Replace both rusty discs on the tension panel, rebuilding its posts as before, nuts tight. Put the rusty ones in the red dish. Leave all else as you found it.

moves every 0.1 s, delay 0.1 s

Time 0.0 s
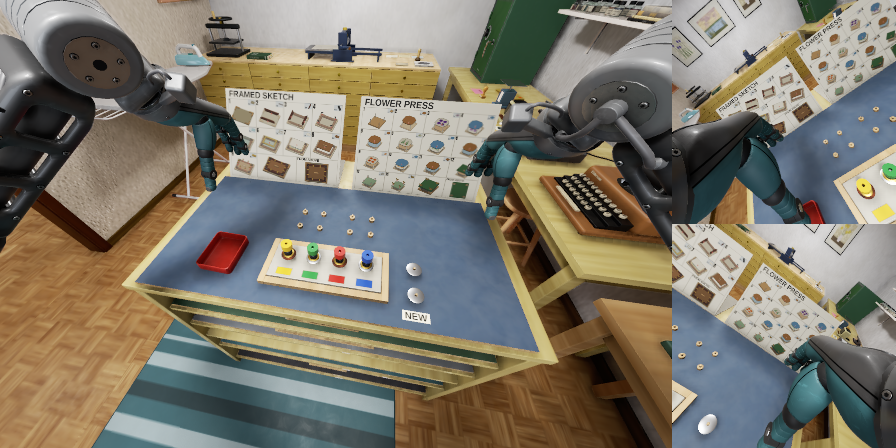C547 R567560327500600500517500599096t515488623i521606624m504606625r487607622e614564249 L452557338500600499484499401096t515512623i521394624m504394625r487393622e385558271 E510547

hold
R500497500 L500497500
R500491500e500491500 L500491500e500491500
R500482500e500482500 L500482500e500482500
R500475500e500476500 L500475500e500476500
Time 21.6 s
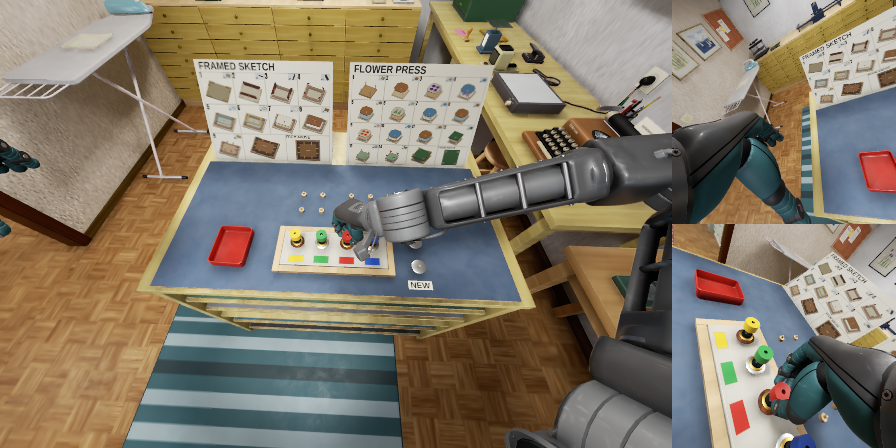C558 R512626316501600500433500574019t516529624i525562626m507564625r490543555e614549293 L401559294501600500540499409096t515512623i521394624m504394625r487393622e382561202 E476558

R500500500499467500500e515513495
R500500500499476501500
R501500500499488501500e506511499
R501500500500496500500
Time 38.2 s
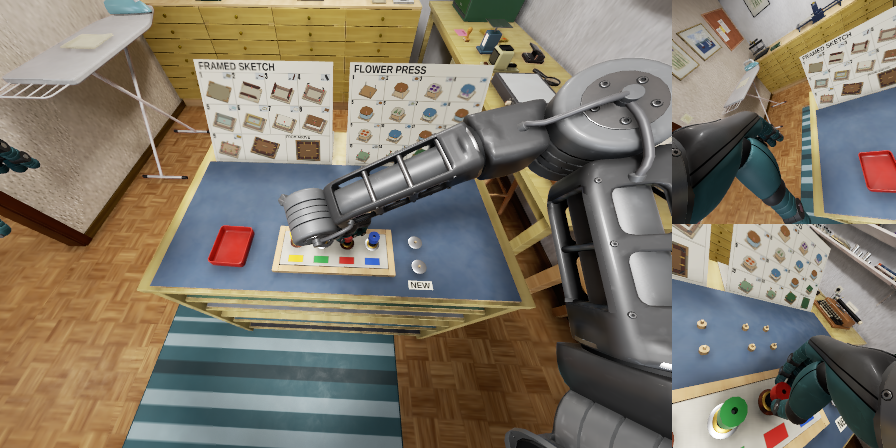C558 R512626316501600499562500578019t516529624i524563625m506563625r490543555e581542302 L401559294501600500540499409096t515512623i521394624m504394625r487393622e382561202 E476558

R500500499501445501500
R500499499500445501500
R500500499500445501500
R501500499500445501500
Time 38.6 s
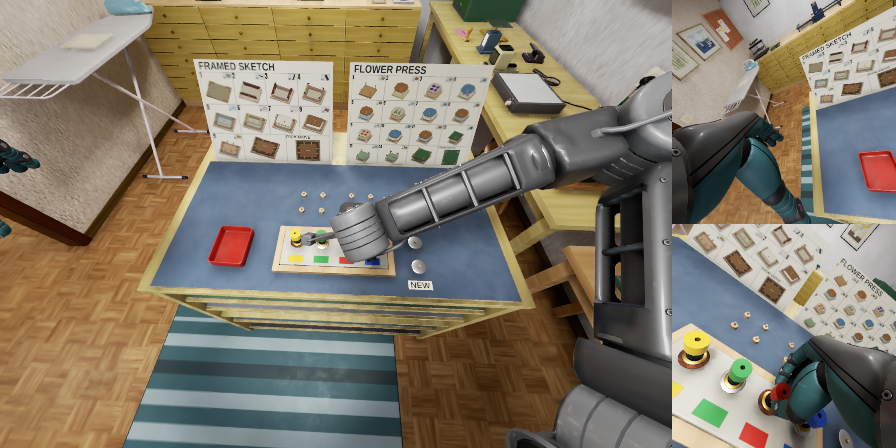C558 R512626316501600499489501599019t515529624i523562625m506563625r490543555e602545298 L401559294501600500540499409096t515512623i521394624m504394625r487393622e382561202 E476558

R501499499500448501500e547514481
R501499499500454501500
R501500499500458501500
R500500500500464501500e517514493
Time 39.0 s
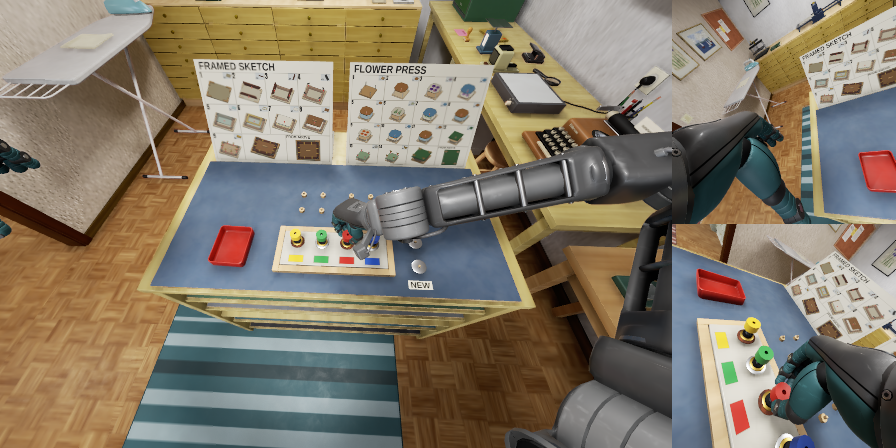C558 R512626316502600500428501569019t515529624i524562625m506563625r490543555e617550292 L401559294501600500540499409096t515512623i521394624m504394625r487393622e382561202 E476558

R500499500499471501500e512517497
R500499500499482501500
hold
R500499500500499501500t500516495i499493497m500492497
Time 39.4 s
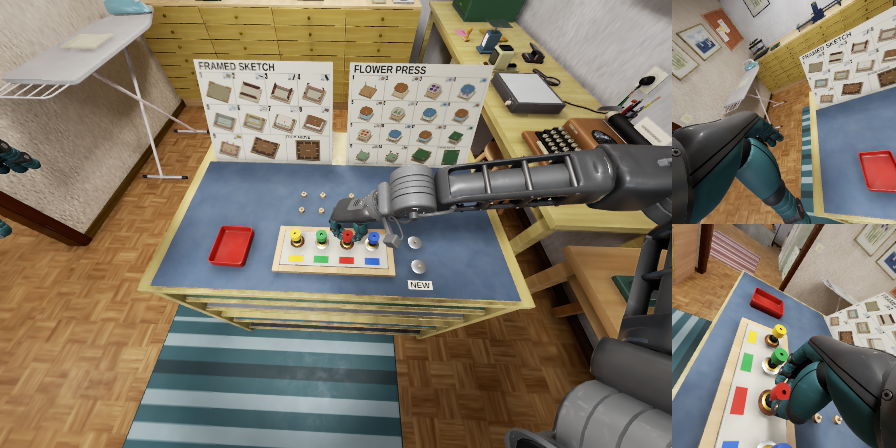C558 R512626316501600499409501541019t515529624i523562625m506563625r490543555e620555291 L401559294501600500540499409096t515512623i521394624m504394625r487393622e382561202 E476558

Rt499513496i499494498m500493498
Rt499510497i499496498m500495498
Rt500503499i500498500m500498499
R500500500500502500500t500499500i500501500m500501500
R500499500500507500500t500497500i500503500m500503500
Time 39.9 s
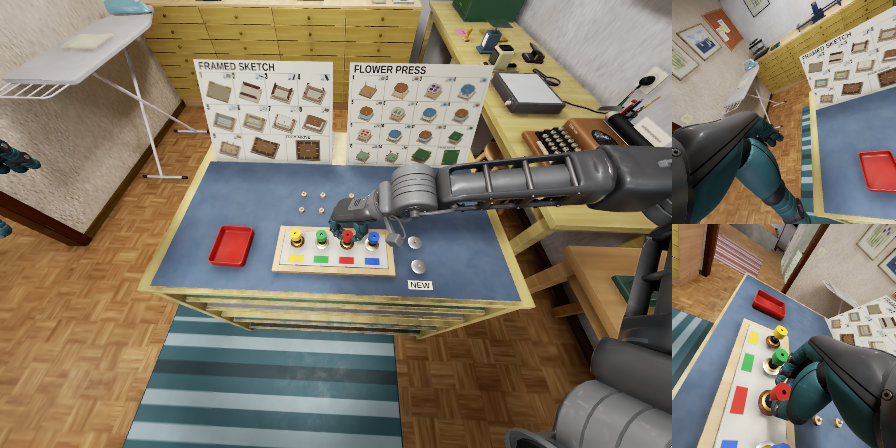C558 R512626316500600499408501540021t515528624i524563625m506564625r490543555e620555291 L401559294501600500540499409096t515512623i521394624m504394625r487393622e382561202 E476558

R500500500500513500500t500496500i500505500m500505500
R500500499500524500500t500495500i500507500m500506500r500498504e497507504
R500501500500535500500t500497500r500499505e492516509
R500500500500544500500r500499505e483516515
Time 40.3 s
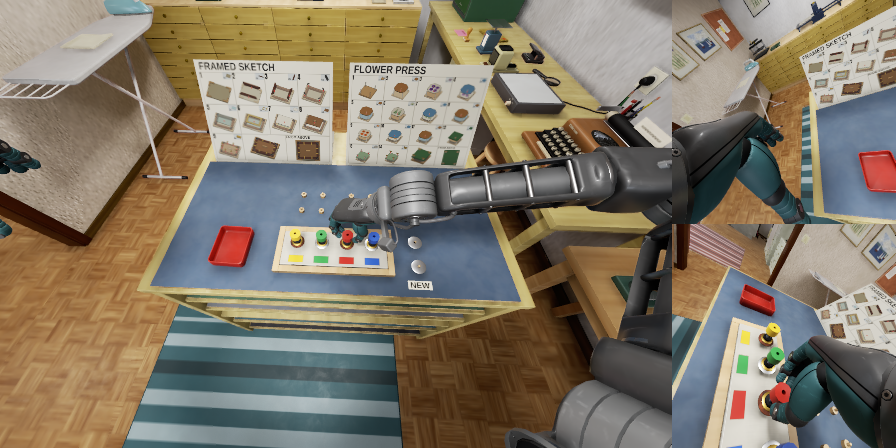C558 R512626315501600499421501562031t515523624i524569625m506570626r490542557e619558292 L401559294501600500540499409096t515512623i521394624m504394625r487393622e382561202 E476558

R499500500500549500500r500499506
R499499501500553500500r500499505
R499500500500556500500r500499504e447489523
R499500500500558499500e440486520
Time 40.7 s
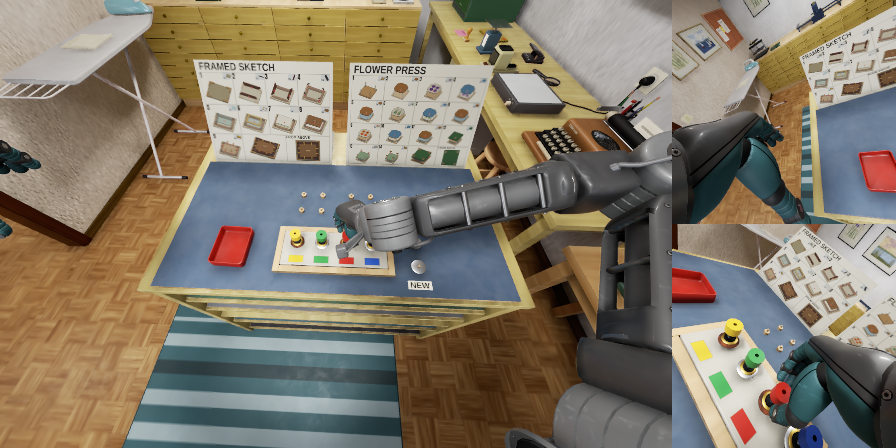C558 R512626316500600499471501596034t515522624i524571625m506571626r490541564e609559299 L401560294500600500540499409096t515512623i521394624m504394625r487393622e382561202 E476558

R500500500500558499500
R500500500500558499500r500500501e443486509
R500501499500558499500e444473501
R500500500500558498500e449470496
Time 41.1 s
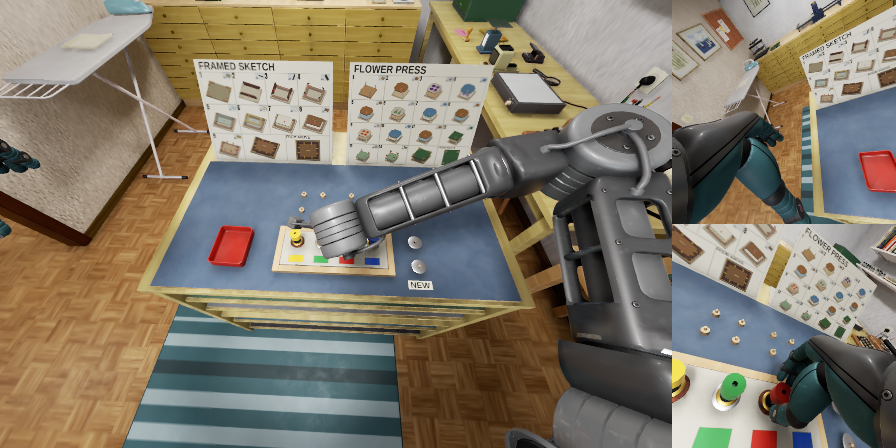C558 R512625316499600499550501586034t515522624i524571625m506571626r490540566e586554305 L401559294501600500540499409096t515512623i521394624m504394625r487393622e382561202 E476558

R501499501500558499500e460481495
R501499500500557499500e470489496
R500500500500557500500e480497498
R500500500500557500500
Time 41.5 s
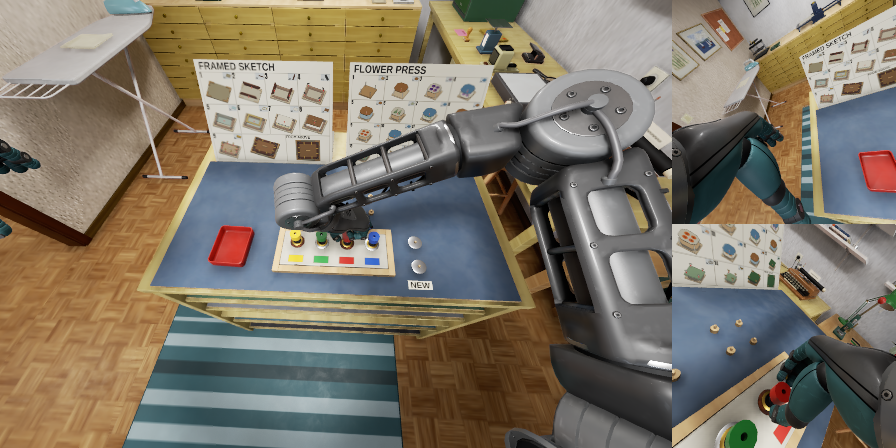C558 R512625316500600500598500522034t515522624i524571625m506571626r490540566e569546304 L401559294500600500540499409096t515512623i521394624m504394625r487393622e382561202 E476558

R501500500500557500500
R501500500500557500500
R500500500500557500500e516508503
R500500500500557500500
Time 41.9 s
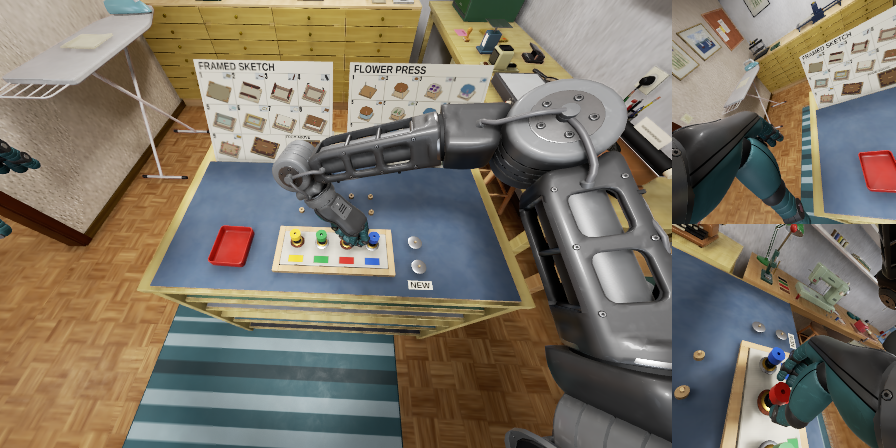C558 R512625316500600500583500444034t515522624i524571625m506571626r490540566e568549305 L401559294501600500540499409096t515512623i521394624m504394625r487393622e382561202 E476558

R500500500500557500500
R501500500500558500500
R501500500500557500500
R501500500500557501500
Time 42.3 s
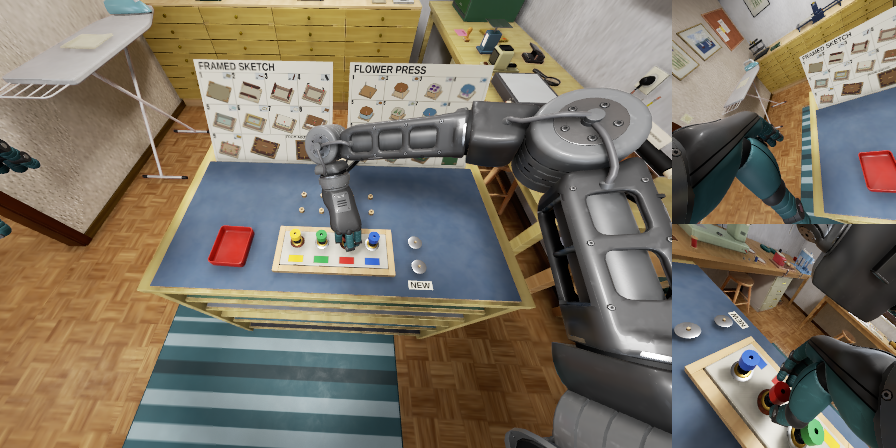C558 R512625316501600500515500401034t515522624i524571625m506571626r490540566e580551305 L401559294501600500540499409096t515512623i521394624m504394625r487393622e382561202 E476558

R501500500500557501500
R501500499500557500500
R500500499500557500500e550501481
R500500499500553501500
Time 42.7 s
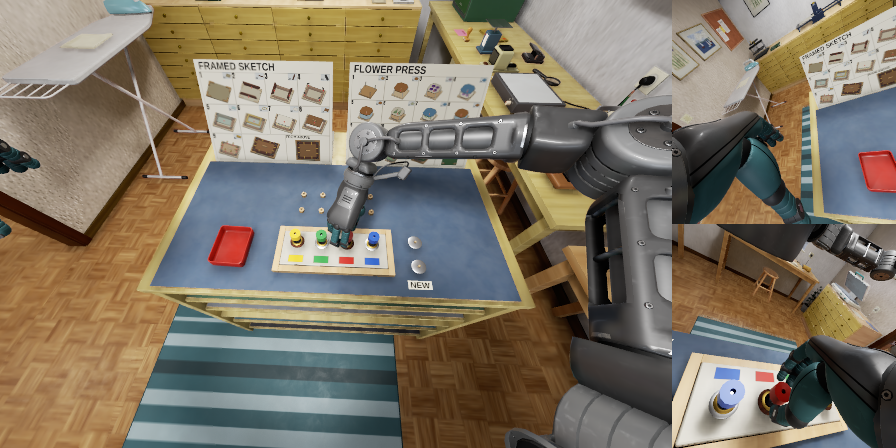C558 R512625316501600500430501428034t515522624i524571625m506571626r490540566e604551299 L401559294501600500540499409096t515512623i521394624m504394625r487393622e382561202 E476558

R500500499500539501500e532504485
R499499499500524501500e520507491
R499500500500511500500
hold
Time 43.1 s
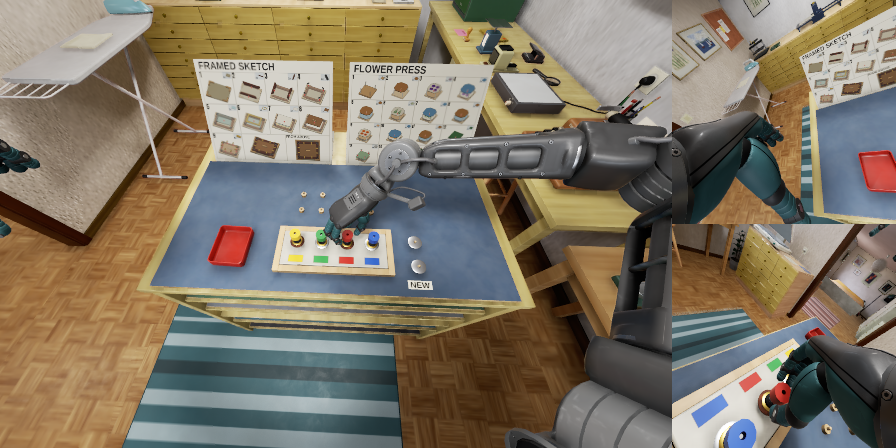C558 R512625315500600499404500470034t515522624i524571625m506571626r490540566e613553294 L401559294501600500540499409096t515512623i521394624m504394625r487393622e382561202 E476558

hold
hold
Rt500504500i500496500m500494499
hold
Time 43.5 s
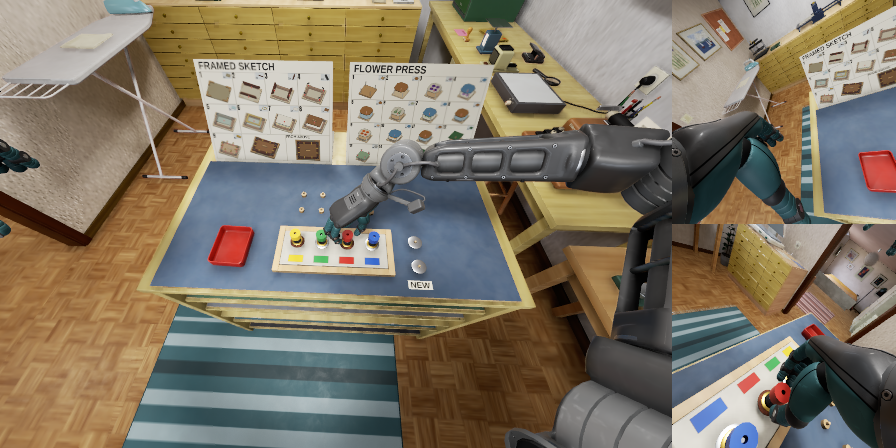C558 R512625316501600499404500471032t515523624i524570625m506570625r490540566e613553294 L401559294501600500540499409096t515512623i521394624m504394625r487393622e382561202 E476558

Ri500496500m500495500
Rt500503500i500496500m500496500
Rt500503500i500496500m500496500
Rt500503500i500496500m500498500
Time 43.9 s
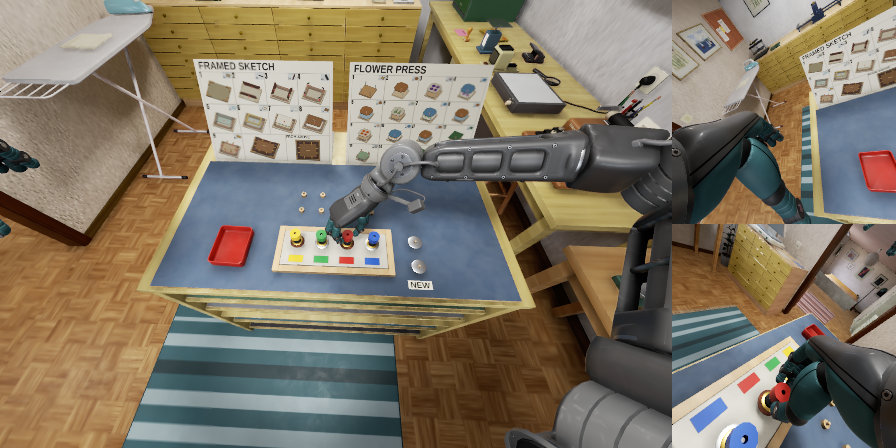C558 R512625316501600499404500471023t515527624i524565625m506564625r490540566e613553294 L401559294501600500540499409096t515512623i521394624m504394625r487393622e382561202 E476558

Rt500498500i500495500m500501500
Rt500501500i500499500m500499500
Rt501509498i499497499m500495498r500500498
Rt501514497i499495498m500492498r500500497
R500500500500497500500i499494498
R500500500500487500500t501514496i499493498m500493497r500500497
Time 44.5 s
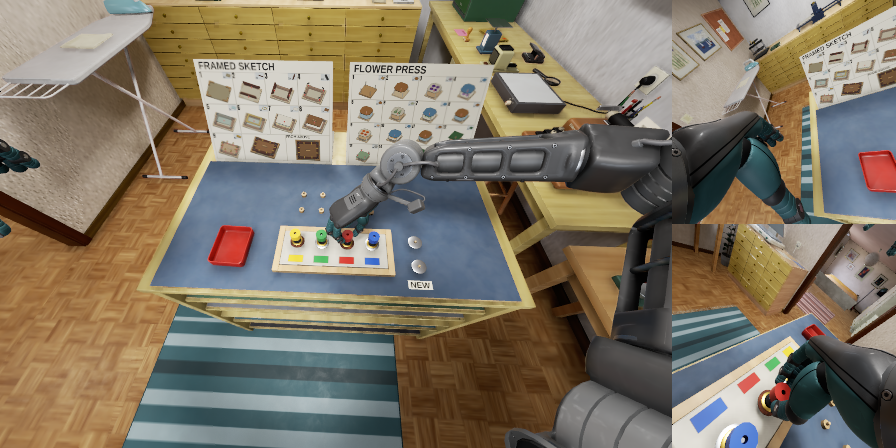C558 R512625316501600499404500471020t515528624i524563625m506564625r490540564e613553294 L401559294501600500540499409096t515512623i521394624m504394625r487393622e382561202 E476558

R500500500500474500500m500493497r500500497
R500500500500460500500
R500500500500450500500r500500497
R500500500500446500500t500513496
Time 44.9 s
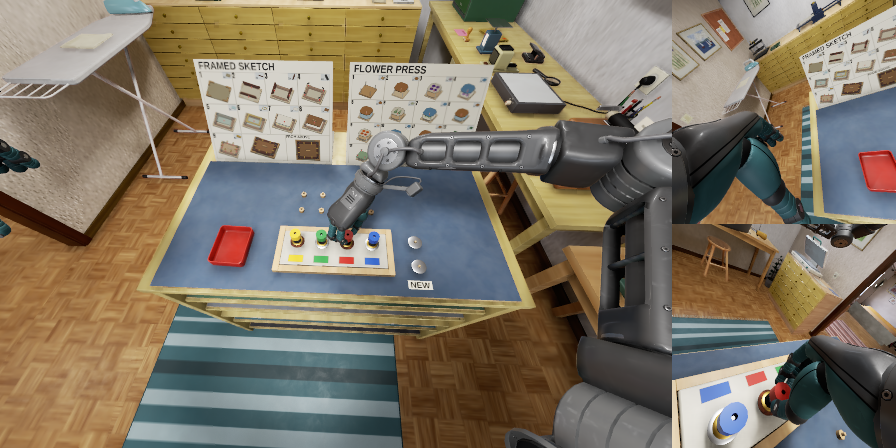C558 R512625316501600500425500434019t516529624i524563625m506563625r490540561e608555298 L401559294500600500540499409096t515512623i521394624m504394625r487393622e382561202 E476558

R500500500500445500500t500516495i499492497m500491496r500501497
R500500500500445500500t500518495i499491497e452500513
R500500500500445500500t500519494m499490496r500501498
R500500500500445500500m499490496r500501498
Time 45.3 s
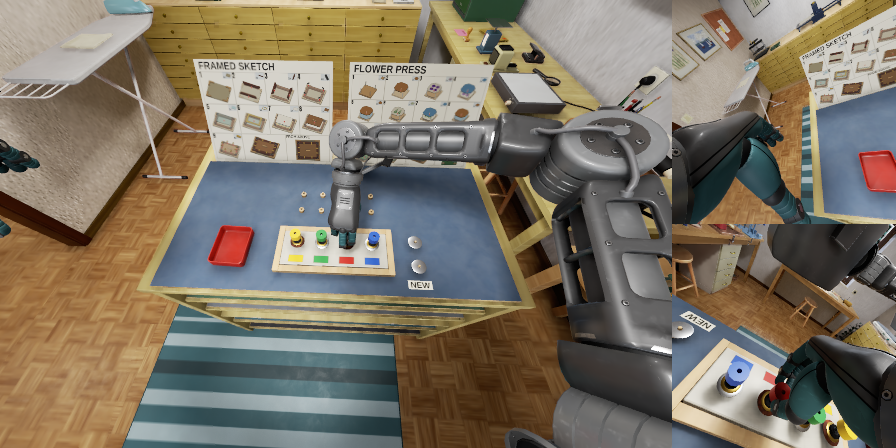C558 R512625316500600500504500400019t516529624i524562625m506563625r490541557e585557306 L401559294500600500540499409096t515512623i521394624m504394625r487393622e382561202 E476558

R500500500500444500500
R499500500501444499500r499501499e466495501
R499500500501445500500e471486498
R499500500501445500500e476479495
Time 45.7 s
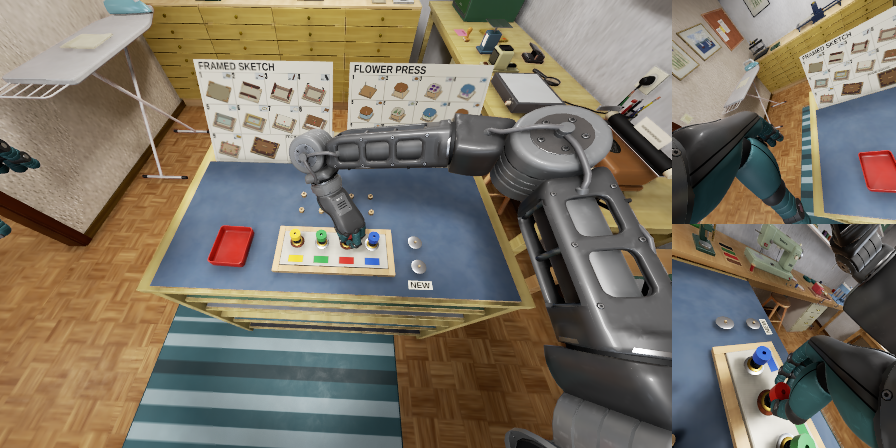C558 R512625316500600499566499425019t516529624i524562625m506563625r490542556e574557307 L401559294500600500540499409096t515512623i521394624m504394625r487393622e382561202 E476558

R499500500501445500500e482471491
R499500500501444500500e490472491
R500500500501444500500
R500500500500445500500
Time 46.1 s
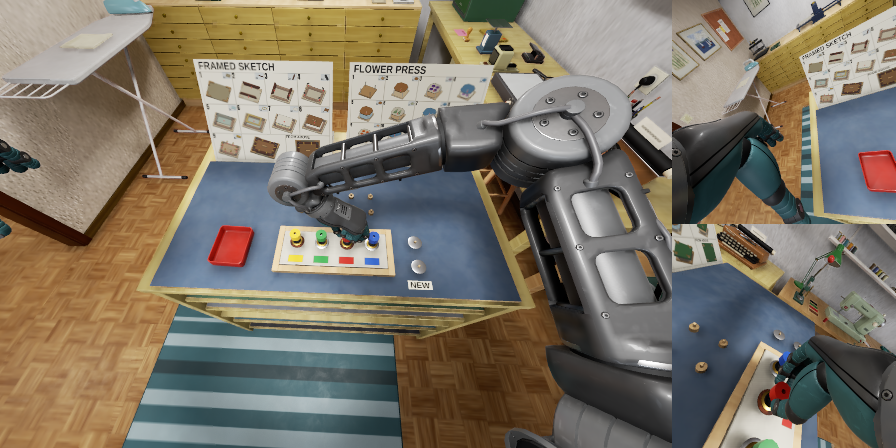C558 R512625316501600499600499494019t516529624i524563625m506563625r489543556e567547304 L401559294501600500540499409096t515512623i521394624m504394625r487393622e382561202 E476558

R499500500500445501500e517485495
R499500500500445501500t498518494
R500500500500444501500e533494496
R500500499500445501500
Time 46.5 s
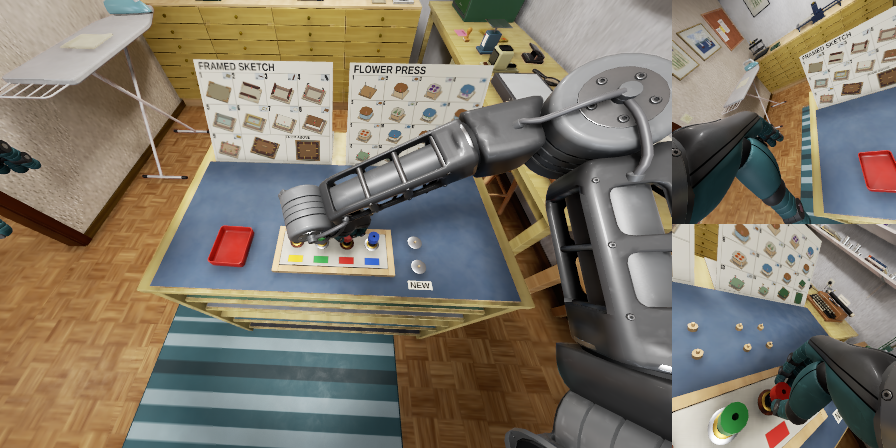C558 R512625316501600499575500566019t515529624i524562625m506564625r489543556e573542303 L401560294501600500540499409096t515512623i521394624m504394625r487393622e381561202 E476558

R500500499500445501500
R500500499500445500500
R500500499500445500500
R500500499500445500500e559520487
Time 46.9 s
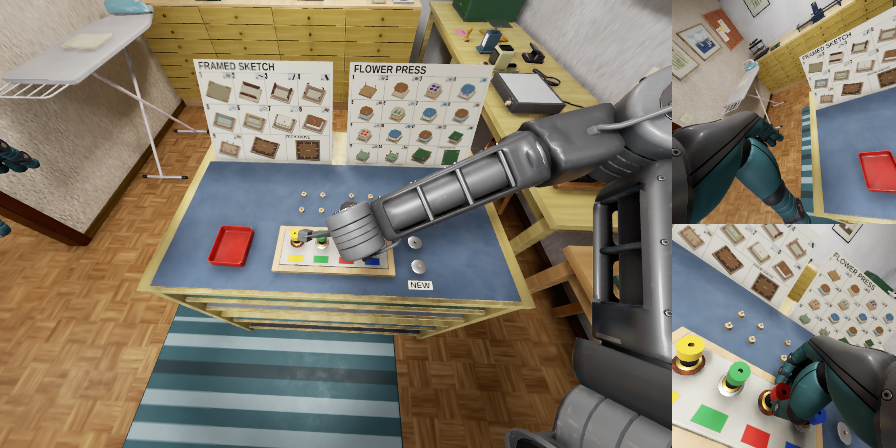C558 R512625316501600499496501600019t514529624i524562625m506564625r489543556e597543299 L401559294501600500540499409096t515512623i521394624m504394625r487393622e382561202 E476558

R500499499500446501500
R500499499500450501500
R501499500500454500500
R500498500500460500500e524515489
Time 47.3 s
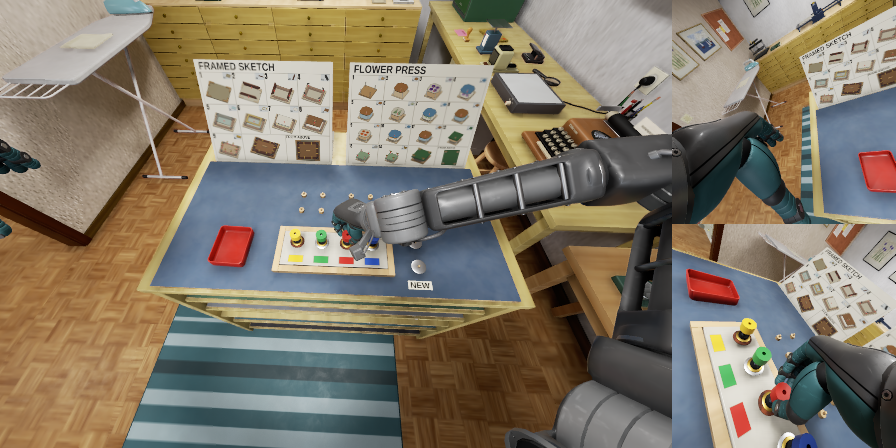C558 R512625315501600500431501572019t514529624i524562625m506564625r489543556e616551292 L401559294501600500540499409096t515512623i521394624m504394625r487393622e382561202 E476558

R500498500500467500500t502518494m500488495e517519494
R500499500500479501500
Rt502518495
R500500501500498500500t502516496i498494498m500490496
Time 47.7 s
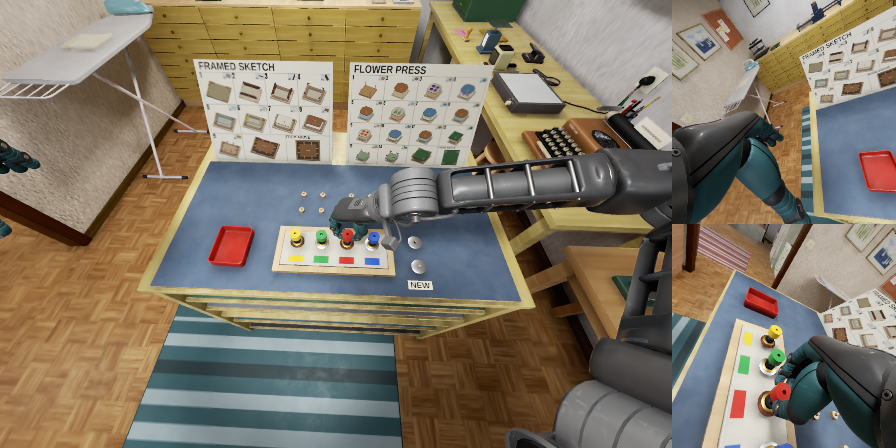C558 R512625315500600500411500546019t514529624i524562625m506564625r489543556e621557291 L401559294501600500540499409096t515512623i521394624m504394625r487393622e382561202 E476558

Rt501512497i498495499m500492497
hold
hold
R500498500t501513496
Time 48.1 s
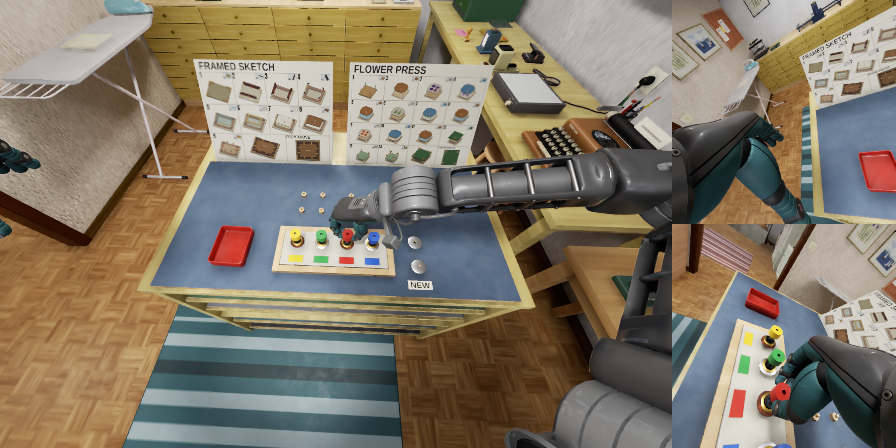C558 R512625316500600500411500546019t514529624i523562625m506564625r489543556e621556291 L401559294501600500540499409096t515512623i521394624m504394625r487393622e382561202 E476558

R500495500
R500493500
R500494500
R500495502500505500500
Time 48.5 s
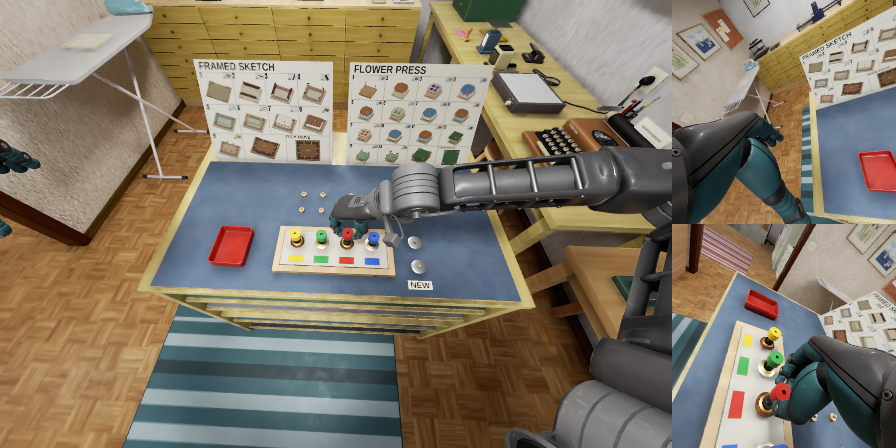C558 R512623316500600500411500546019t514529624i523562625m506564625r489543556e621556290 L401559294501600500540499409096t515512623i521394624m504394625r487393622e382561202 E476558

R501495506500513500500
R502496515500518500500
R503499524500519500500
R503502534500518500500
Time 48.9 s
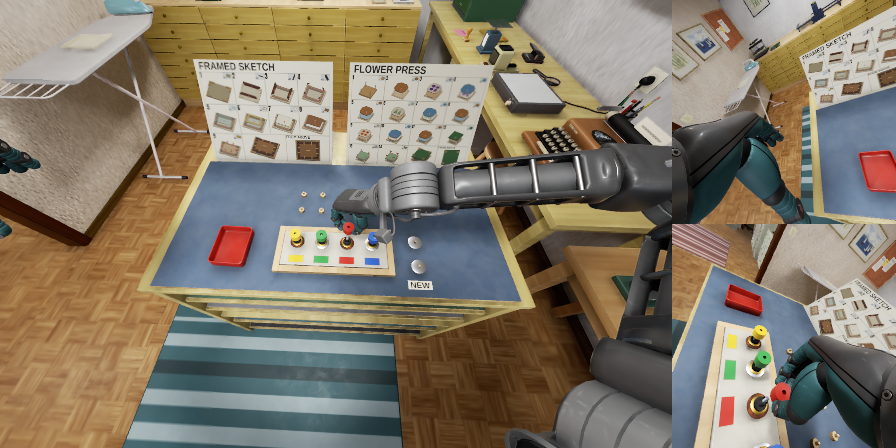C558 R512621321500600500424500565019t514529624i523562625m506564625r489543556e619555291 L401559294501600500540499409096t515512623i521394624m504394625r487393622e382561202 E476558

R504504540500518500500
R505506544500519500500
R505509545500519500500t502513497e485497509
R505511545501519500500t502514496i499494498m499491496
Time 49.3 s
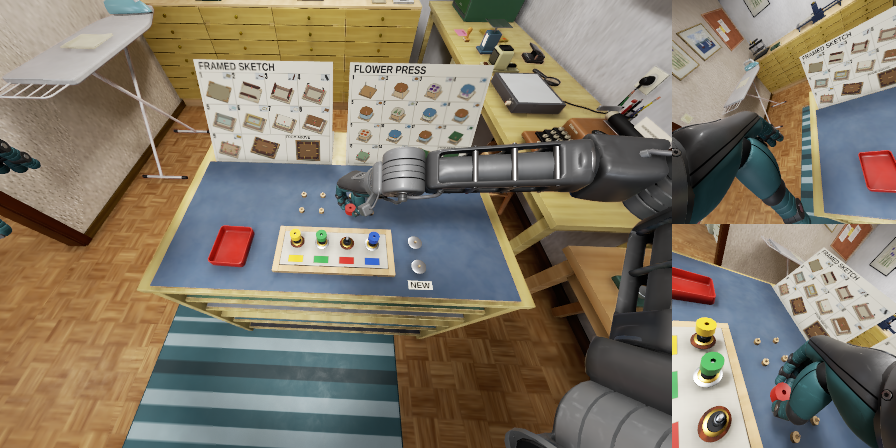C558 R514623336500600499441501580019t514529624i523562625m506564625r489543556e616555294 L401559294500600500540499409096t515512623i521394624m504394625r487393622e382561202 E476558

R505513545501519500500
R504515540500519500500t502516496i499493498m499490496
R503515535500519500500t501514496i500494498m500492497
R502517525501519500500t501516496i499493498m500491497
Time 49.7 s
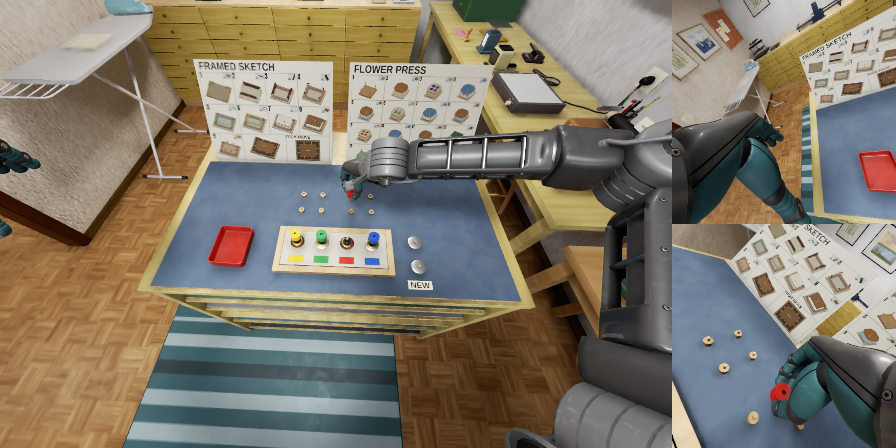C558 R516629354500600499465501593019t515529624i523562625m505563625r489543556e608555298 L401559294500600500540499409096t515512623i521394624m504394625r487393622e382561202 E476558

R502518516501518499500t501516495m500491496
R501514507501513499500t501514496i499494498m500492497
R500506503501506500500t500513496i499495498
hold
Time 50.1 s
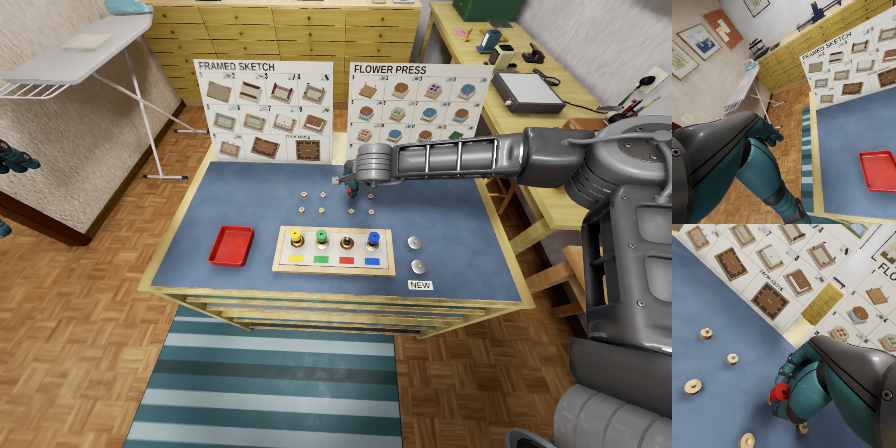C558 R517635360501600500486500599019t515529624i524562625m506563625r489543556e601557302 L401559294500600500540499409096t515512623i521394624m504394625r487393622e382561202 E476558

hold
R500501500
R500503500499500500500
R500505500
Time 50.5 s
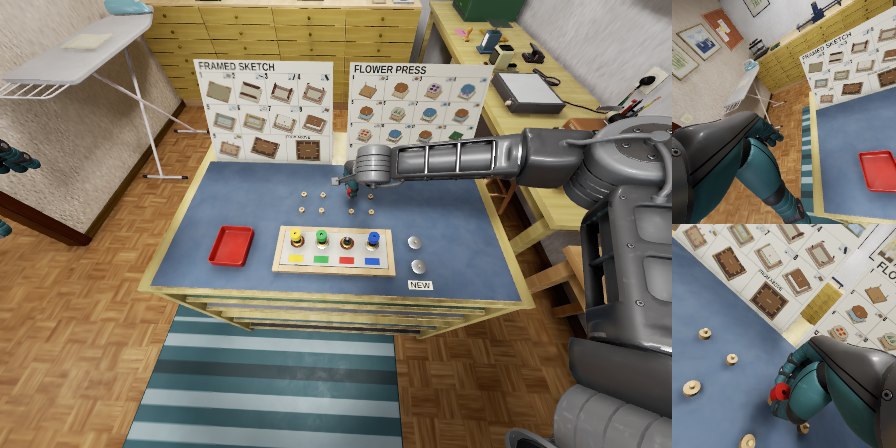C558 R517635360500600500486500599019t515529624i524562625m506563625r489543556e601558302 L401559294501600500540499409096t515512623i521394624m504394625r487393622e382561202 E476558

R499505500
R500506500
R500506500
R500504500
